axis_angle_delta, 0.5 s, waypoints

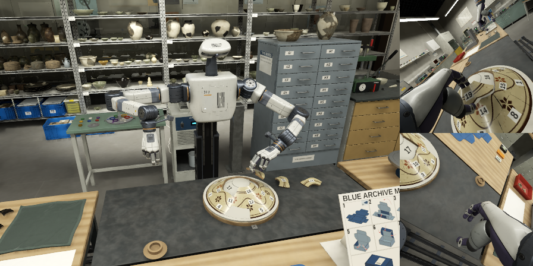R 452 -371 213, -35 -1 -94, 94 0 -35, 49, tips 15 15 124, 24 79 125, 6 79 125, -10 40 66, -22 39 59. L 552 111 140, 12 -39 -91, -37 83 -41, 43, tips 15 -16 124, 24 -74 125, 6 -75 126, -10 -43 56, -22 -42 51. Base. Camera 1644 -368 849, -90 17 -40, 19 98 -2

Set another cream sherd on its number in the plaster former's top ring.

right position: 0.0 0.0 0.0; gripper: 4.9; thumb: 0.0 0.0 0.0; index: 0.0 0.0 0.0; middle: 0.0 0.0 0.0; ring: 0.0 0.0 -0.1; little: 0.0 0.0 0.0
left position: 0.3 -0.9 -0.5; rotation: -0.43 -0.76 -0.48 0.8; gripper: 2.8; thumb: 0.1 -1.3 -0.2; index: -0.1 0.6 -0.1; middle: 0.0 0.7 -0.2; ring: 0.0 0.0 0.0; little: 0.0 0.0 0.0
base: 0.0 0.0 0.0
